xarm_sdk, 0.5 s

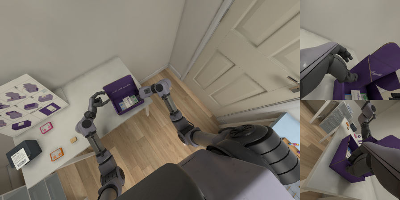R 466 -110 864, 36 20 -91, 6 97 24, 4, tips 15 38 124, 21 56 125, 5 58 125, -12 43 56, -28 40 50. L 563 110 944, 15 -93 -34, -99 -16 0, 49, tips 15 -15 124, 23 -78 126, 5 -79 126, -11 -40 66, -27 -38 60. Base. Camera 205 -27 1583, 27 -16 -95, -52 -86 0
right.set_servo_cartesian([466.1, -110.2, 863.9, 165.3, 19.7, 171.5])
right.set_gripper_position(34)
right.move_thumb(14.6, 37.8, 124.0)
right.move_index(21.2, 55.6, 125.2)
right.move_middle(5.0, 57.6, 125.2)
right.move_ring(-11.8, 42.9, 56.1)
right.move_little(-27.8, 40.3, 50.3)
left.set_servo_cartesian([563.1, 109.6, 943.8, -179.7, -70.1, -80.8])
left.set_gripper_position(430)
left.move_thumb(14.9, -14.8, 124.5)
left.move_index(23.3, -77.7, 125.8)
left.move_middle(5.0, -79.0, 125.6)
left.move_ring(-11.3, -40.2, 66.3)
left.move_little(-27.0, -37.7, 59.9)
base.move(0.0, 0.0, 0.0)

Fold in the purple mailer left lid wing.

right.set_servo_cartesian([465.5, -109.5, 859.8, 165.3, 19.4, 171.4])
right.set_gripper_position(0)
right.move_thumb(21.1, 70.1, 107.9)
right.move_index(20.2, 37.8, 117.2)
right.move_middle(5.0, 38.9, 114.5)
right.move_ring(-11.7, 43.0, 56.1)
right.move_little(-27.6, 40.4, 50.3)
left.set_servo_cartesian([566.1, 81.4, 945.8, -179.6, -70.2, -100.5])
left.set_gripper_position(256)
left.move_thumb(14.7, -23.3, 124.4)
left.move_index(21.7, -64.7, 125.9)
left.move_middle(5.0, -67.8, 125.7)
left.move_ring(-11.3, -40.1, 65.6)
left.move_little(-27.0, -38.4, 59.4)
base.move(0.1, 0.0, 0.0)
